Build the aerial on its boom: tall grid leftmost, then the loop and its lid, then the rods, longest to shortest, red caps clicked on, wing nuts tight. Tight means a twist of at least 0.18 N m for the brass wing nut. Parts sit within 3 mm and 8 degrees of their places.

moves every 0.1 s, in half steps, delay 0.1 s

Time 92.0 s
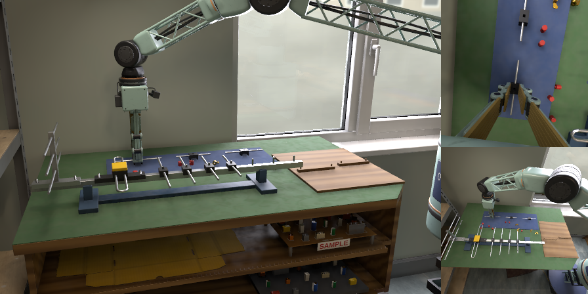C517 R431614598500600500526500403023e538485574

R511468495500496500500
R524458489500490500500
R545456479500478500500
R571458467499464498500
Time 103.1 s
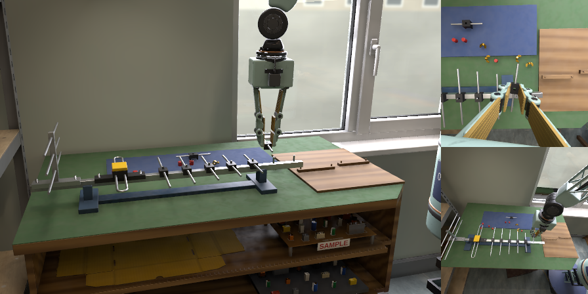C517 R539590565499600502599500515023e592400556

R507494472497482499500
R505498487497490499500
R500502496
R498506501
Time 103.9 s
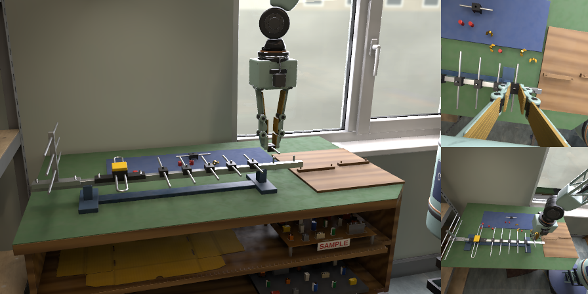C517 R540590560500600500596499527023e592400553

hold
R506504493
R512510488
R513518485499502503500
R511524486
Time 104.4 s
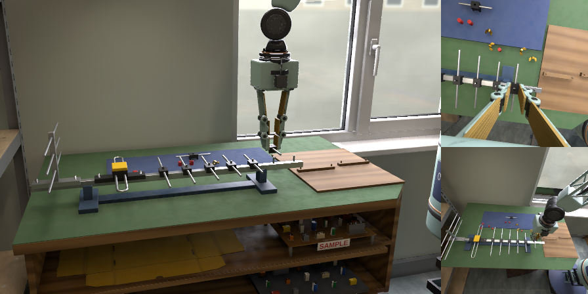C517 R541591558500600500596500527023e591400552

R509528491
R503528497
R500528500
R500528500
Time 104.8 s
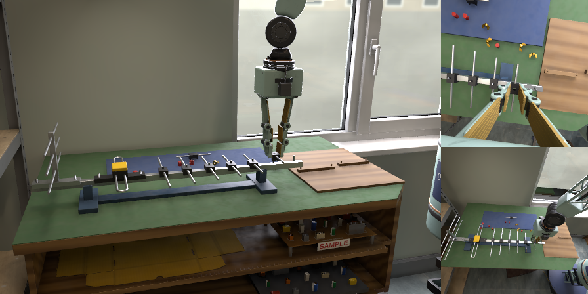C517 R543596557499600500597501526023e588403551

R500522500
R502514499
R500506500
hold
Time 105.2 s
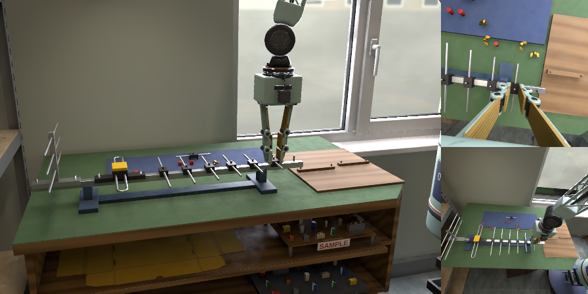C517 R543601557499600500597501526023e584406552

hold
R500502500500500500517
hold
hold
hold
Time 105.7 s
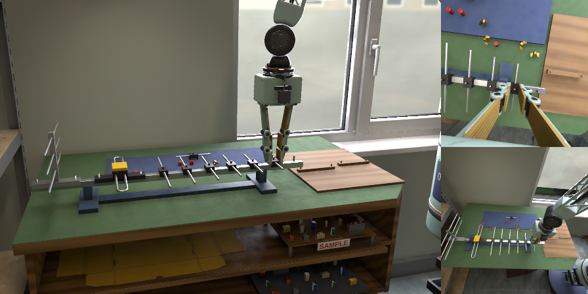C517 R543601557499600500597501526023e584406552

hold
hold
R500492500
R498480501
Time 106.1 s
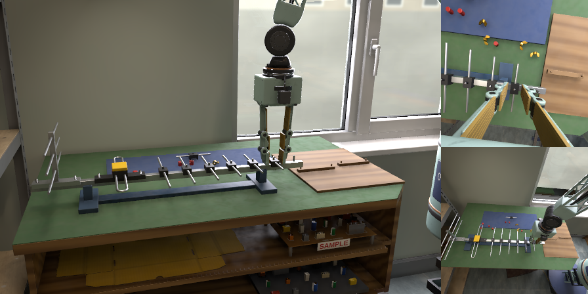C517 R543601557500600500597501526040e584406552

R495466504
R487460510
R476464520500512500500
R465474529500528500500
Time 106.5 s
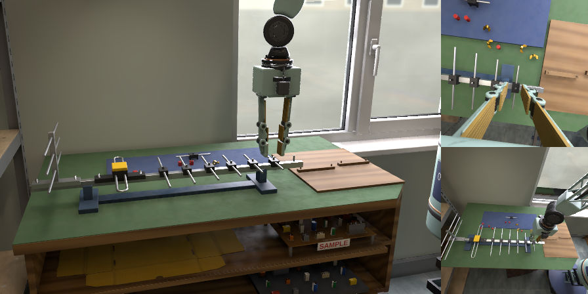C517 R541594558499600500597501525040e589402552

R447492547501544497500
R422504564501558497500
R402516580500566500500
R398518584501570502500
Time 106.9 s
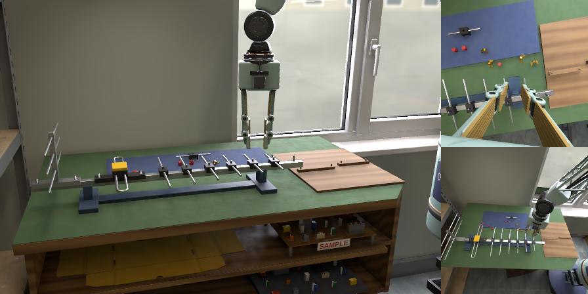C517 R527592569501600500599499490040e587405557

R399518586502570504500
R398522584503570503500
R400524585503570503500
R398526584504570505500
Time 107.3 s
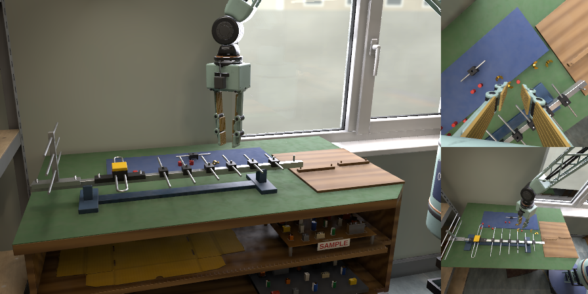C517 R506596587502600499582498442040e576417569

R405526581504566505500
R411524574504560505500
R424522564503552505500
R437518551503542505500
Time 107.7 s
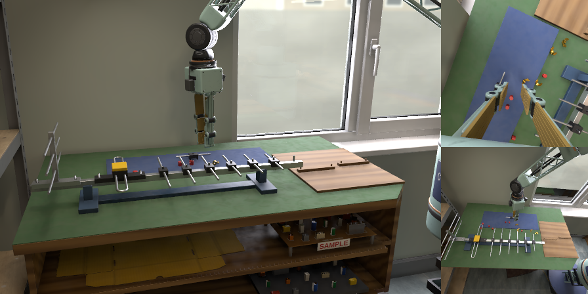C517 R487601603503600499547498412040e566432578

R456512538505530506500
R471508522504518505500
R484504509503510505500
R493506503
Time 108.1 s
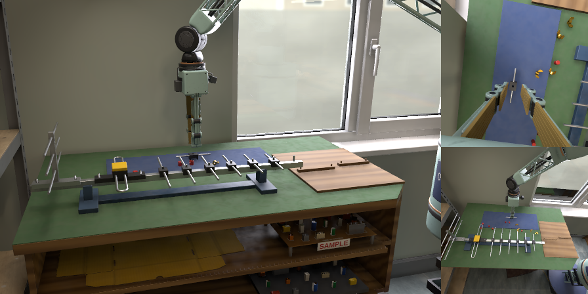C517 R479603611502600499528499404040e561440583

hold
hold
R498512501
R496526502
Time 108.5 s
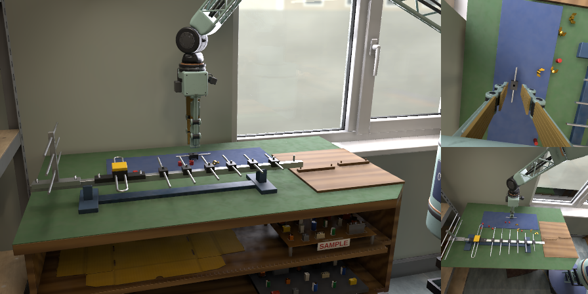C517 R478604611500600500527500404040e561440583

R496540502500502500500
R496542500
R497534499
R498524501
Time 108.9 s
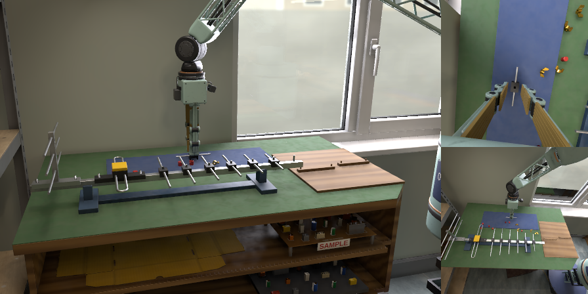C517 R477612611500600500526500403040e558445584

R500508500
hold
hold
hold
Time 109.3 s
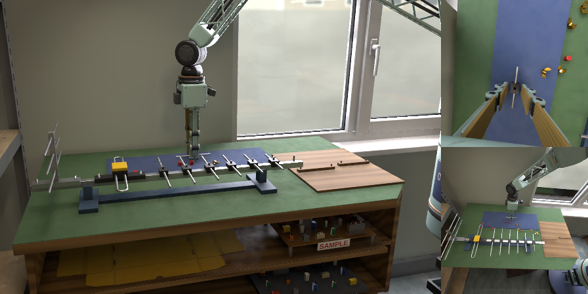C517 R477614611500600500526500403040e557447584

R500500500500500500460
hold
hold
hold
hold
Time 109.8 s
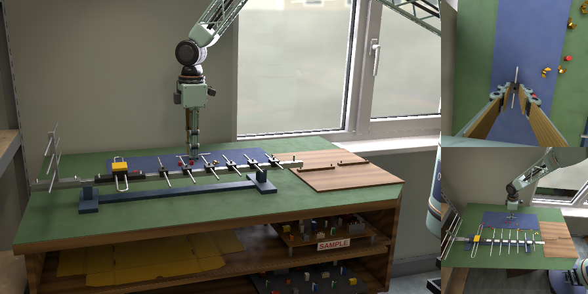C517 R477614611500600500526500403026e557447584

hold
R500498500
R502486499
R505474497
R517464490500492500500
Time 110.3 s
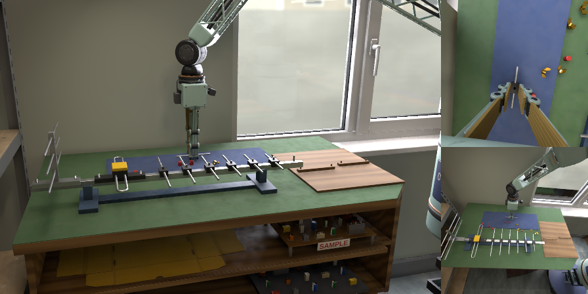C517 R477614611500600500526500403023e558446584

R533464481499482498500
R558464464501466497500
R583466451501452497500
R600468441499442498500
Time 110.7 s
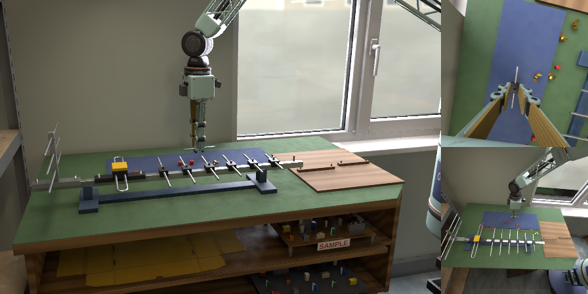C517 R482607608499600500535500406023e563436581

R608468437498438496500
R611470434497436495500
R612470433499436494500
R612472433498436492500
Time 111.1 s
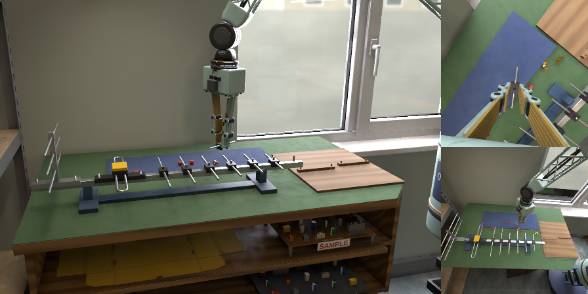C517 R506599594497600501575503434023e575419573

R612472433498436492500
R612474433497436493500
R613476435497436495500
R604480439497440495500
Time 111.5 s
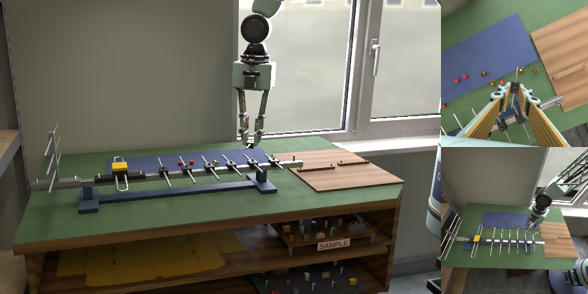C517 R530593579498600501597502475023e587405565

R593486444497446495500
R576490454499456494500
R561492465497466495500
R540494477497478495500
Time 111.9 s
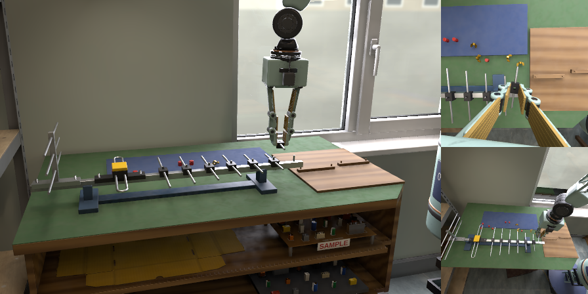C517 R550590568498600501599502515023e597397558

R525498487497486495500
R508502494
R502504499499498498500
R498504501
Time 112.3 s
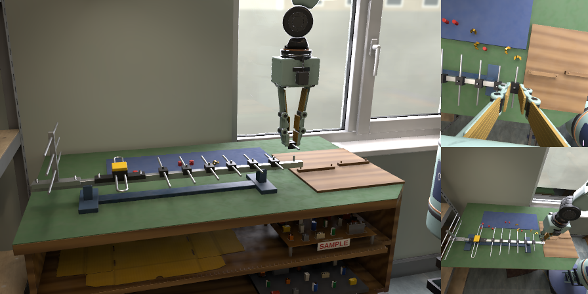C517 R556589564500600500596500526023e599395556

R498504501
hold
R500502500
hold
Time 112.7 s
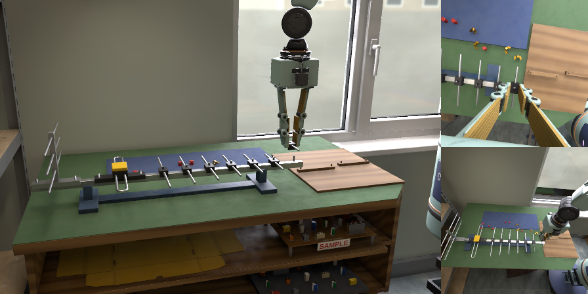C517 R556590564500600500596500527023e598395556

hold
R506504493
R512510488
R515518484501500502500
R513524485
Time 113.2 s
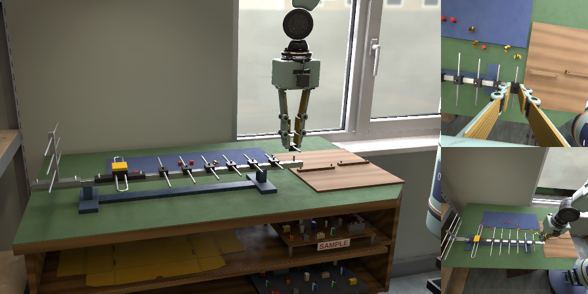C517 R557591563500600500596500527023e598396556

R508528490
R503528497
R502528499
R500526500
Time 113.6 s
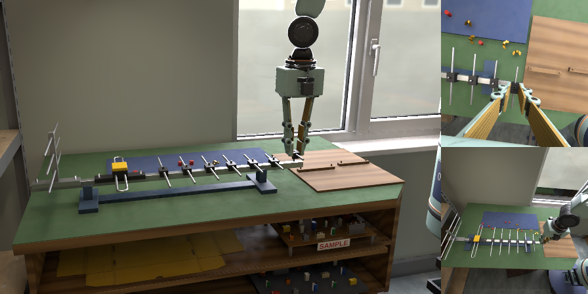C517 R559596561500600500596500527023e593399555

R500520500
R500514500
hold
hold
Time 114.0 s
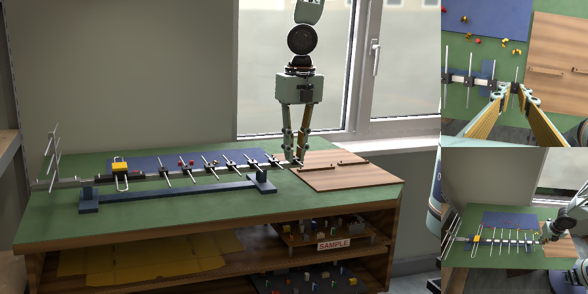C517 R559601561500600500596500527023e589402556

R502502499500500500510
hold
hold
hold
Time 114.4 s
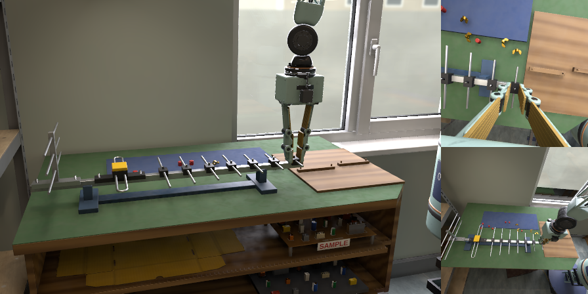C517 R559601561500600500596500527028e589402556

R500498500
R500488500
R496476502
R485460507500498500500
